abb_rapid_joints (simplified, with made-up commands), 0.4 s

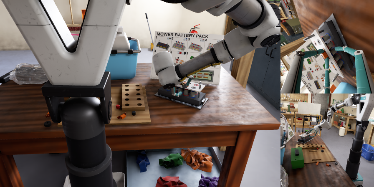R joints 57 53 -111 108 0 -78 4, 576 -341 94, 65 -41 -64, 18 90 -40, 40, tips 0 -21 201, 33 19 199, -17 9 198. Torso joints 480. Base. Camera -447 -154 596, 88 2 -47, 3 -100 0
MoveAbsJ [57.0,53.2,-110.9,108.3,0.3,-78.1,4.2], v10, fine, tool0;
g_MoveTo 39.8;
Set_thumb [0.0,-20.8,201.1];
Set_index [33.2,19.1,199.3];
Set_middle [-17.4,9.3,198.5];
Set_torso [479.9];
Set_base [0.0,0.0,0.0];

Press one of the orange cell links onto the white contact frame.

MoveAbsJ [57.1,53.2,-110.9,108.2,0.5,-77.8,4.1], v10, fine, tool0;
g_MoveTo 50.7;
Set_thumb [0.0,-28.4,200.7];
Set_index [38.9,22.4,199.3];
Set_middle [-24.2,14.0,199.0];
